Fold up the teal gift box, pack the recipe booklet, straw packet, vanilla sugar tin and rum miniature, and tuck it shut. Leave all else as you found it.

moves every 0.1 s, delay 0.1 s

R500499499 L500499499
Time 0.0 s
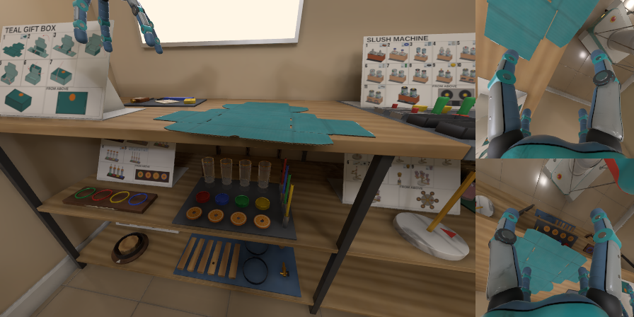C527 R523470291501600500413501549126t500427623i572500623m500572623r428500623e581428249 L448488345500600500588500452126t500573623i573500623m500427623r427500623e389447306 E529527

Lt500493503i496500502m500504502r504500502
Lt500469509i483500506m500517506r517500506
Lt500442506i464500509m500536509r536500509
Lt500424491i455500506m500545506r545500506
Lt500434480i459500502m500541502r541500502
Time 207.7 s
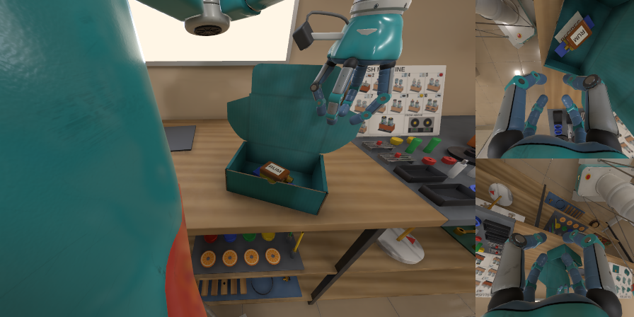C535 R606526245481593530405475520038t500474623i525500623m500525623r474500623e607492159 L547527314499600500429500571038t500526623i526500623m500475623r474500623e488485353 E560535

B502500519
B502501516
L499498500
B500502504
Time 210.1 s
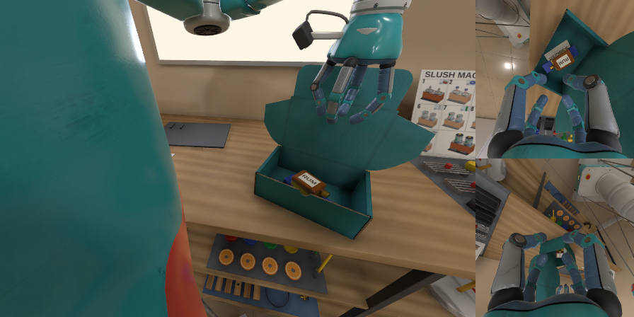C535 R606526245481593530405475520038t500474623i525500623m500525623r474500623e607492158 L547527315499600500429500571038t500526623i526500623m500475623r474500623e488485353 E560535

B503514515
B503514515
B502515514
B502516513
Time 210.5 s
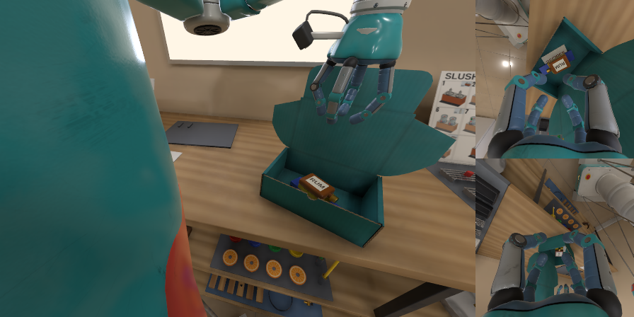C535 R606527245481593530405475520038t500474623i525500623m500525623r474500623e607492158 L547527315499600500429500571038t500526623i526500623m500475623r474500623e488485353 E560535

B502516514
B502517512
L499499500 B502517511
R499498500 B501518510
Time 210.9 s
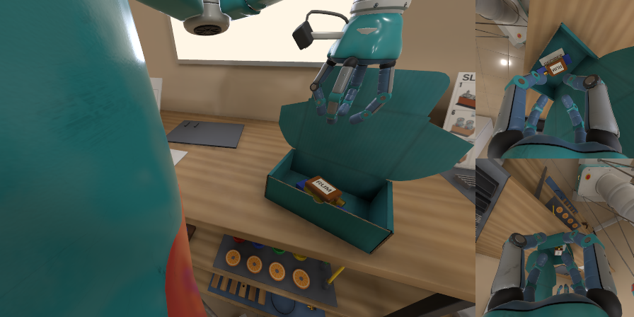C535 R606527245481593530405475520038t500474623i525500623m500525623r474500623e607492158 L547527315499600500429500571038t500526623i526500623m500475623r474500623e488485353 E560535

B501519508
B501519509
R499499500 B501519506
B500520504
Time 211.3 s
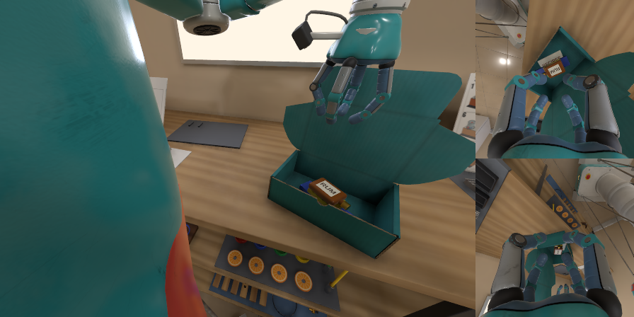C535 R606526245481593530405475520038t500474623i525500623m500525623r474500623e607492159 L547527315500600500429500571038t500526623i526500623m500475623r474500623e488485353 E560535

B500520503
hold
hold
hold
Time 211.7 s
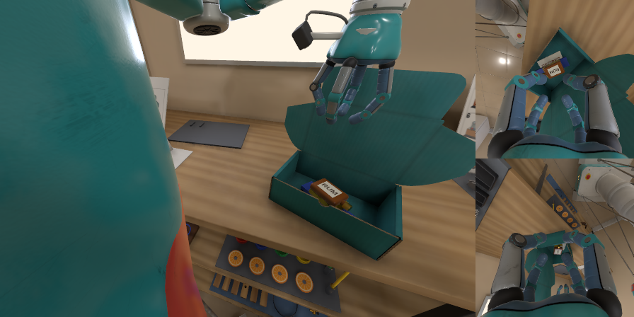C535 R606526245481593530405475520038t500474623i525500623m500525623r474500623e607492159 L547527315499600500429500571038t500526623i526500623m500475623r474500623e488485353 E560535

hold
B500500500
hold
hold
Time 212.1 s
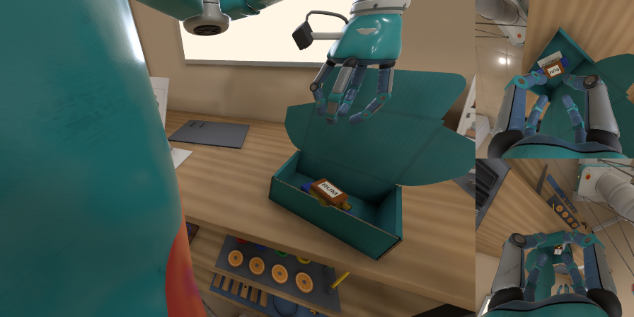C535 R606526245481593530405475520038t500474623i525500623m500525623r474500623e607492159 L547527315499600500429500571038t500526623i526500623m500475623r474500623e488485353 E560535

hold
hold
hold
hold
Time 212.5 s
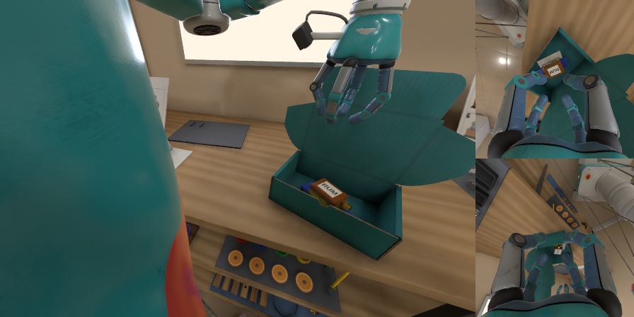C535 R606526245481593530405475520038t500474623i525500623m500525623r474500623e607492159 L547527315500600500429500571038t500526623i526500623m500475623r474500623e488485353 E560535

hold
hold
hold
hold
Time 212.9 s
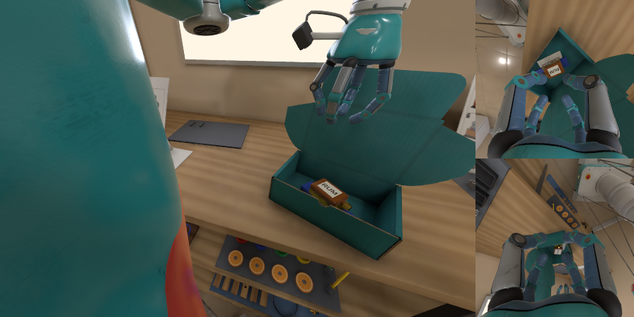C535 R606526245481593530405475520038t500474623i525500623m500525623r474500623e607492159 L547527315500600500429500571038t500526623i526500623m500475623r474500623e488485353 E560535

hold
hold
hold
hold
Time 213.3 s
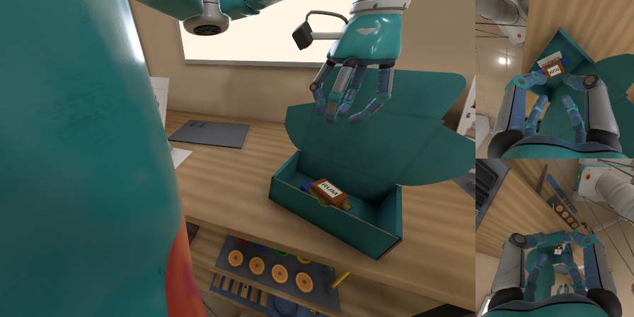C535 R606526245481593530405475520038t500474623i525500623m500525623r474500623e607492159 L547527315499600500429500571038t500526623i526500623m500475623r474500623e488485353 E560535

E492500
E468498
E435495
E404493
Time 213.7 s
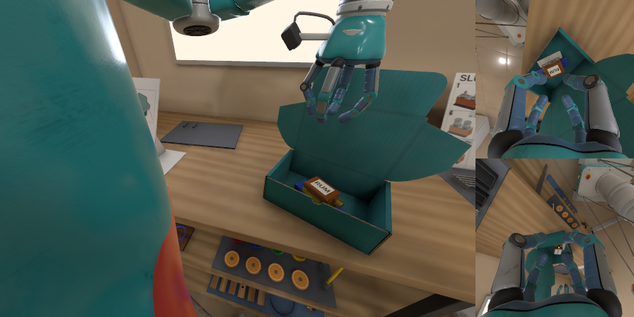C535 R603527257478593528404475509038t500474623i525500623m500525623r474500623e614492171 L537527319499600500422500562038t500526623i526500623m500475623r474500623e473485350 E553535

E386491
E386491
E404492
E436495
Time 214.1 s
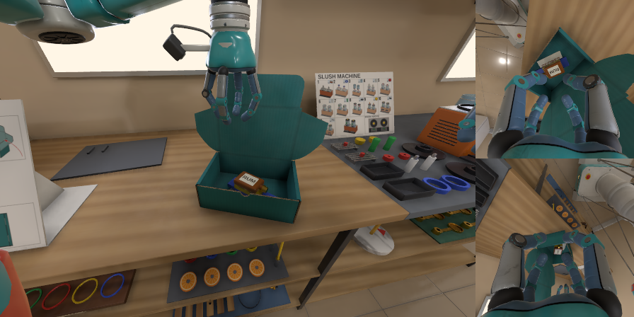C533 R578528299468593515410475464038t500474623i525500623m500525623r474500623e626493227 L490528324500600500402500520038t500526623i526500623m500475623r474500623e419486322 E526533

hold
hold
hold
hold
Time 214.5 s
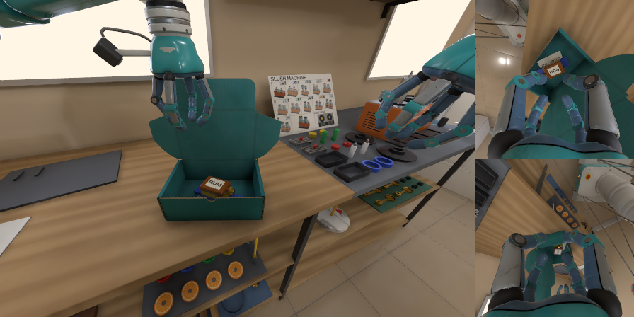C532 R569528307466593511415475454038t500474623i525500623m500525623r474500623e625494241 L479528321500600500400500508038t500526623i526500623m500475623r474500623e408486312 E519532

hold
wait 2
B500500508
B500500524
B500500542
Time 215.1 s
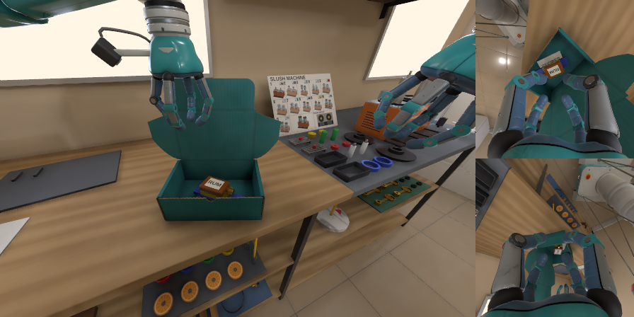C532 R568528307466593511415475454038t500474623i525500623m500525623r474500623e625494243 L479528321499600500400500508038t500526623i526500623m500475623r474500623e407486310 E519532

R498498499 L498499499 B500502552
B500504551
L500499500 B500505543
R500499500 B500507526
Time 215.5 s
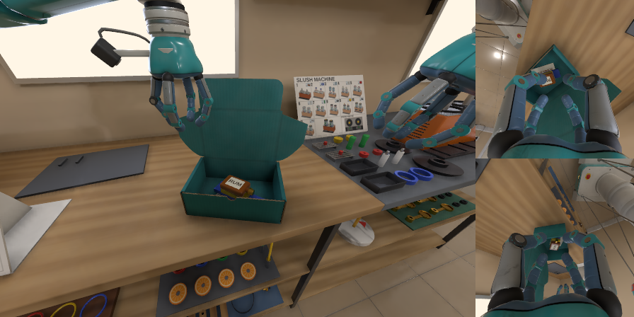C532 R568528307466593511415475454038t500474623i525500623m500525623r474500623e625494243 L479528321500600500400500508038t500526623i526500623m500475623r474500623e407486311 E519532

B500509512
R501499498 L501498499 B502510516
R500498498 L499498498 B505510530
B507511533
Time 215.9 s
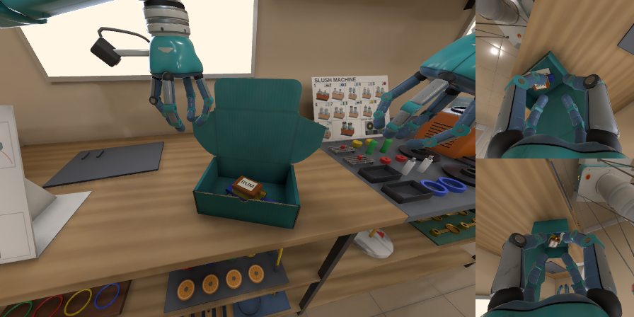C532 R568528307466593511415475454038t500474623i525500623m500525623r474500623e625494244 L479528321499600500400499508038t500526623i526500623m500475623r474500623e407486311 E519532

B506513525
B503514509
R501498497 L502498497
hold
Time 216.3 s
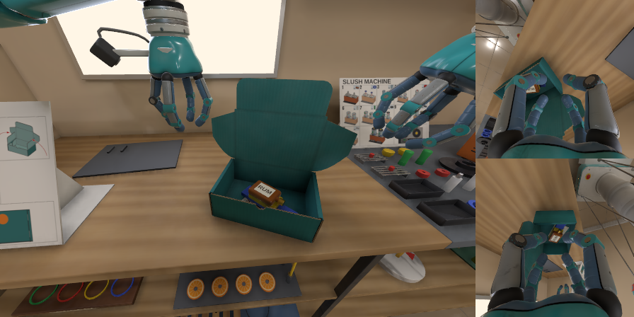C532 R568528307466593511415475454038t500474623i525500623m500525623r474500623e625493240 L478528321500600500400500508038t500526623i526500623m500475623r474500623e408486312 E519532

L499498499
hold
hold
hold
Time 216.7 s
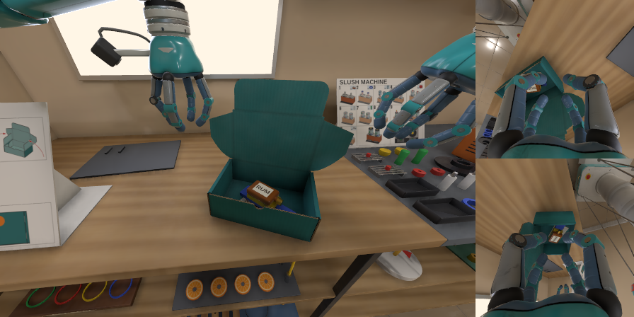C532 R568528307466593511415475454038t500474623i525500623m500525623r474500623e625494241 L479528321500600500400500508038t500526623i526500623m500475623r474500623e408486312 E519532

hold
R500488512 L500490507501505499500 B500500500
R500479527 L502483515502510497500
R499482538 L502486518503513496500
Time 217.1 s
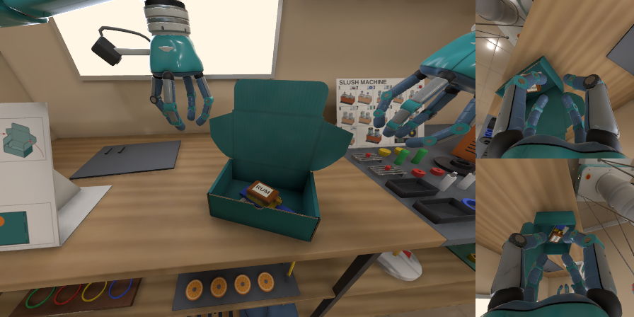C532 R569525311466593511415475454038t500474623i525500623m500525623r474500623e622491246 L479525324501600501401501513038t500526623i526500623m500475623r474500623e408484312 E519532

R497491538 L500492514503515495500
R494507532501501500500 L500494513503516495500
R494521525 L501496515503516494500
R497517514 L502496516503516494500
